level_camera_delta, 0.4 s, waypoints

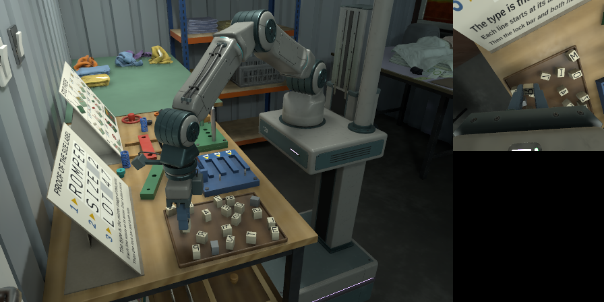R -101 494 627, -1 100 0, 4 0 100, 21. Base. Camera 569, -1 46 89, 100 1 0

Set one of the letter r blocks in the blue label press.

R530423600500435500479 B500500500
